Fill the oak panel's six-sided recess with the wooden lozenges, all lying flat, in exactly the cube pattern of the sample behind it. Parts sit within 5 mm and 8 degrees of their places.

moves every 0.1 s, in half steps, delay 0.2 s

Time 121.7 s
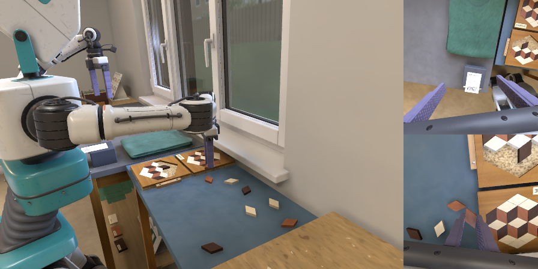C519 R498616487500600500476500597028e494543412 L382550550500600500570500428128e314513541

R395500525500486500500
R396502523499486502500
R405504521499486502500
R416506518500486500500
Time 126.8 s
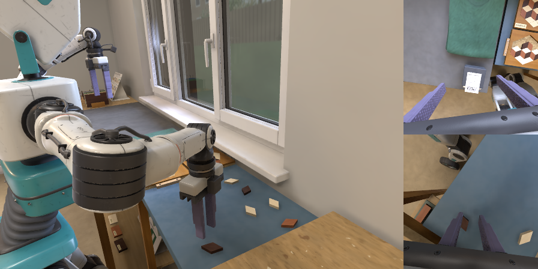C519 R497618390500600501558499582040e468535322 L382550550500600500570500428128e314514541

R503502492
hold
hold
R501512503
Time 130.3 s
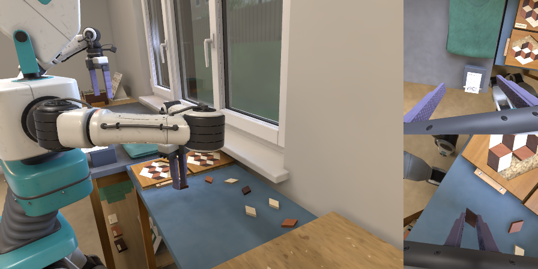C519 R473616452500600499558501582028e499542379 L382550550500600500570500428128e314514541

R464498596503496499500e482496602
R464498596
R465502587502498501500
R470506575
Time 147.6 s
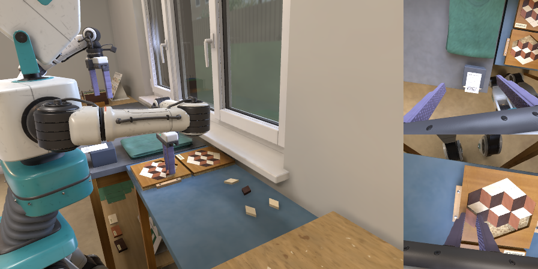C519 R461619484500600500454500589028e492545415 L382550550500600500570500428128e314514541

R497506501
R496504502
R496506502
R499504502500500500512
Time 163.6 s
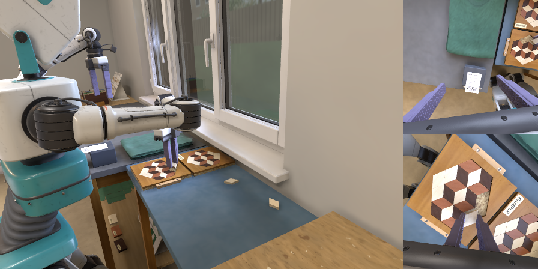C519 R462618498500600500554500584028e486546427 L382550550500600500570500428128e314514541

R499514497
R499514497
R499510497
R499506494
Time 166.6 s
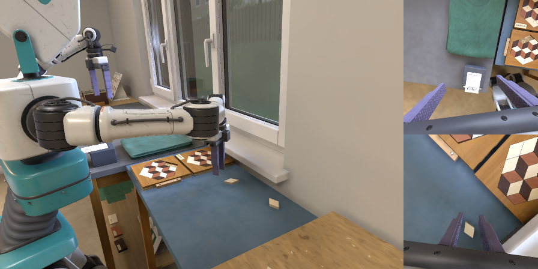C519 R511617473499600500545500589040e498543399 L382550550500600500570500428128e314514541

R518506490
hold
hold
hold
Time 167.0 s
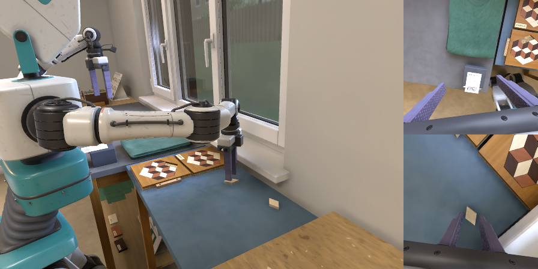C519 R520620469500600500544500590040e498544398 L382550550500600500570500428128e314514541

R499512502
R499524502
R500524500
R500514500
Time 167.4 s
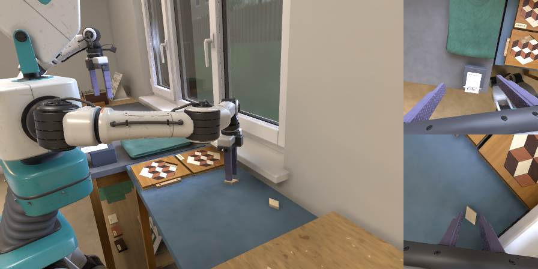C519 R520621469500600500544500590040e498544398 L382550550500600500570500428128e314514541

R500506500
hold
hold
R500500500500500500460
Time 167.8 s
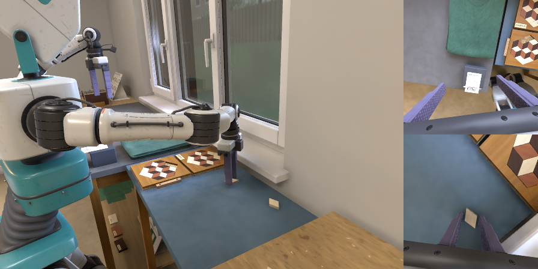C519 R520625469500600500544500590040e497546398 L382550550500600500570500428128e314514541

hold
hold
hold
hold
hold
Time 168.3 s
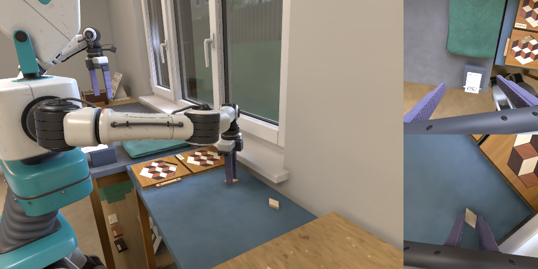C519 R520625469500600500544500590028e497546398 L382550550500600500570500428128e314514541

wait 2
R496482502500504500500
R490466508500512500500
R472458518500522500500
R451462531499532502500
R433478541497536501500
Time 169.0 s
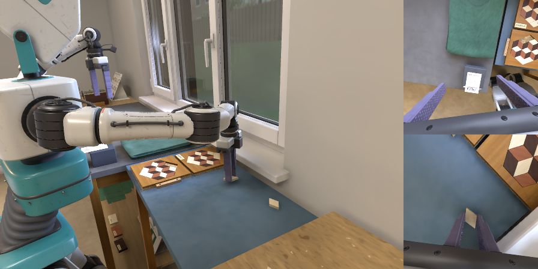C519 R520621470500600500548499588028e498545398 L382550550500600500570500428128e314514541

R420492549500538500500
R416500552500538500500
R416500552499538502500
R416500552501536503500
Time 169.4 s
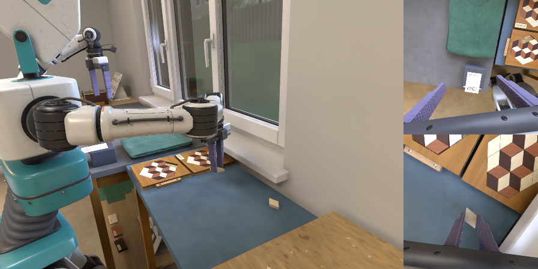C519 R505616479500600500569500572028e496543404 L382550550500600500570500428128e314514541

R415500553502536501500
R415500553500538500500
R416500552500538500500
R416500552502538501500
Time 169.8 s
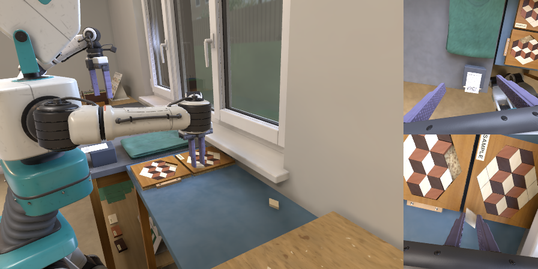C519 R487616490500600500587500550028e492544415 L382550550500600500570500428128e314514541

R418502553502538501500
R423504549500538500500
R433506541501536498500
R451508531503530499500
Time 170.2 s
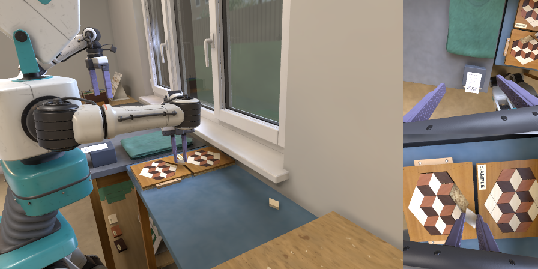C519 R468616502499600500597501522028e485545429 L382550550500600500570500428128e314514541

R466508521502524501500
R481506512500516500500
R491504506500508500500
hold
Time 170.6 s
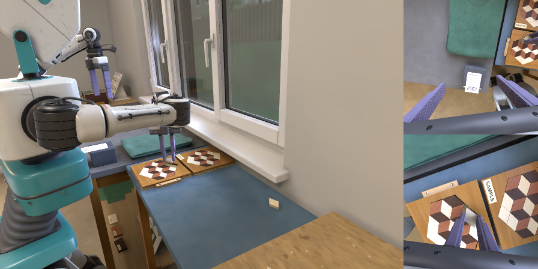C519 R456617509500600500600500499028e478546437 L382550550500600500570500428128e314514541

hold
hold
R500508500
R501514503
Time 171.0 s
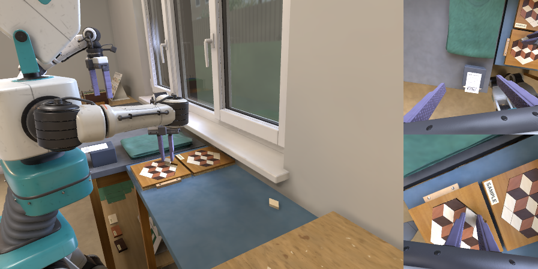C519 R455618510500600500600500495028e477546438 L382550550500600500570500428128e314514541

R501514503
R500510500
R497506498
R494504499
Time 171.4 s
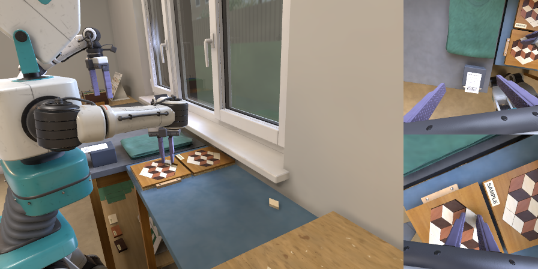C519 R455620510500600500600500495028e476547438 L382550550500600500570500428128e314514541

R497504498
R501504498500500500512
hold
hold
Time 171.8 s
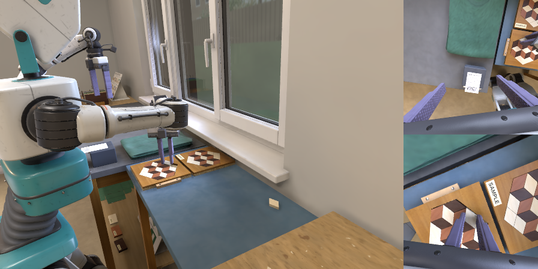C519 R454621510500600500600500495028e476548438 L382550550500600500570500428128e314514541

hold
hold
hold
hold
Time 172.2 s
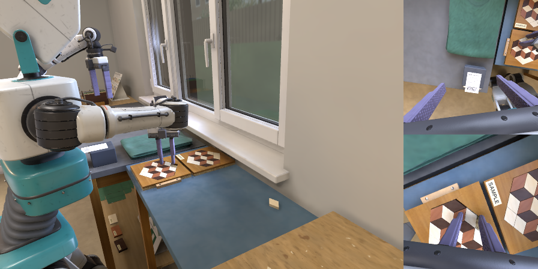C519 R455621510500600500600500495040e476548438 L382550550500600500570500428128e314514541

hold
R503482495500500500503
R511468490
R528472477503502499500
R545484462503504499500
R562492449503504499500
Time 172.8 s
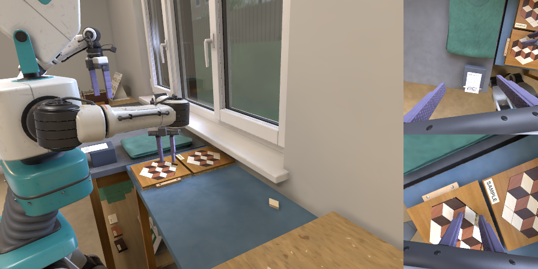C519 R456618509500600500600500495040e478546437 L382550550500600500570500428128e314514541

R573498439503504499500
R579500433503504499500
R579500433503504499500
R579500433503504499500
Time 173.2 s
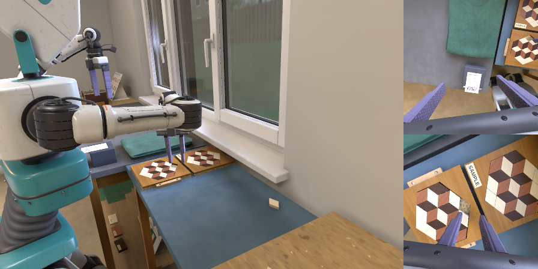C519 R469616498501600503600499492043e488545423 L382550550500600500570500428128e314514541

R579502433503504499500
R578502435503504499500
R578500435503504499500
R579500433503504499500
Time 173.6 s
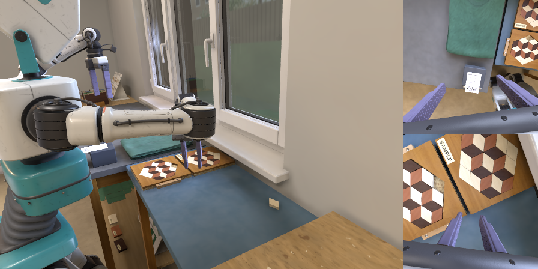C519 R486616483502600506599499489043e496545404 L382550550500600500570500428128e314514541

R579500433503504499500e507492427
R578500435503504499500e503492434
R578498435503504499500e500492439
R579500433503504499500
